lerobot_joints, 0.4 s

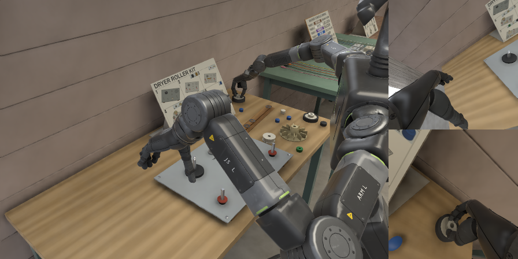R joints 83 73 -110 63 91 -29 16, 494 -630 40, 0 1 -100, 94 -35 0, 19, tips 15 30 124, 24 63 125, 6 66 126, -10 40 62, -21 39 56. L joints 59 73 -29 108 82 -86 14, 438 378 305, 0 0 -100, -97 25 0, 96, tips 15 12 123, 21 -106 124, 4 -106 125, -13 -107 122, -28 -104 102. Torso joints 359. Base. Camera 183 909 774, 30 -80 -52, -94 -34 -1
{"right_j1.pos": 83.3, "right_j2.pos": 72.8, "right_j3.pos": -110.3, "right_j4.pos": 62.7, "right_j5.pos": 91.1, "right_j6.pos": -28.9, "right_j7.pos": 15.8, "right_grip.pos": 20, "right_thumb_x.pos": 15.4, "right_thumb_y.pos": 30.2, "right_thumb_z.pos": 124.1, "right_index_x.pos": 23.6, "right_index_y.pos": 63.5, "right_index_z.pos": 125.0, "right_middle_x.pos": 5.8, "right_middle_y.pos": 65.6, "right_middle_z.pos": 125.5, "right_ring_x.pos": -9.7, "right_ring_y.pos": 40.1, "right_ring_z.pos": 62.2, "right_little_x.pos": -20.6, "right_little_y.pos": 39.3, "right_little_z.pos": 55.9, "left_j1.pos": 58.8, "left_j2.pos": 73.3, "left_j3.pos": -28.9, "left_j4.pos": 108.5, "left_j5.pos": 81.5, "left_j6.pos": -85.9, "left_j7.pos": 14.1, "left_grip.pos": 100, "left_thumb_x.pos": 15.1, "left_thumb_y.pos": 12.0, "left_thumb_z.pos": 123.1, "left_index_x.pos": 21.1, "left_index_y.pos": -105.7, "left_index_z.pos": 124.2, "left_middle_x.pos": 4.0, "left_middle_y.pos": -106.2, "left_middle_z.pos": 125.3, "left_ring_x.pos": -12.5, "left_ring_y.pos": -106.9, "left_ring_z.pos": 121.5, "left_little_x.pos": -28.1, "left_little_y.pos": -104.4, "left_little_z.pos": 102.2, "t1.pos": 358.9, "forward.pos": 0.0, "left.pos": 0.0, "turn_left.pos": 0.0}

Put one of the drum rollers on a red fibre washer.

{"right_j1.pos": 87.0, "right_j2.pos": 88.2, "right_j3.pos": -109.4, "right_j4.pos": 85.7, "right_j5.pos": 76.2, "right_j6.pos": -32.2, "right_j7.pos": 24.6, "right_grip.pos": 5, "right_thumb_x.pos": 16.4, "right_thumb_y.pos": 45.1, "right_thumb_z.pos": 120.1, "right_index_x.pos": 22.6, "right_index_y.pos": 56.5, "right_index_z.pos": 123.0, "right_middle_x.pos": 6.0, "right_middle_y.pos": 57.5, "right_middle_z.pos": 122.6, "right_ring_x.pos": -9.7, "right_ring_y.pos": 40.1, "right_ring_z.pos": 58.3, "right_little_x.pos": -21.0, "right_little_y.pos": 40.3, "right_little_z.pos": 52.7, "left_j1.pos": 58.8, "left_j2.pos": 73.3, "left_j3.pos": -28.9, "left_j4.pos": 108.5, "left_j5.pos": 81.5, "left_j6.pos": -85.8, "left_j7.pos": 14.0, "left_grip.pos": 100, "left_thumb_x.pos": 15.1, "left_thumb_y.pos": 12.0, "left_thumb_z.pos": 123.1, "left_index_x.pos": 21.1, "left_index_y.pos": -105.6, "left_index_z.pos": 124.2, "left_middle_x.pos": 4.0, "left_middle_y.pos": -106.2, "left_middle_z.pos": 125.3, "left_ring_x.pos": -12.5, "left_ring_y.pos": -106.9, "left_ring_z.pos": 121.5, "left_little_x.pos": -28.1, "left_little_y.pos": -104.4, "left_little_z.pos": 102.2, "t1.pos": 359.0, "forward.pos": 0.0, "left.pos": -0.1, "turn_left.pos": 0.0}
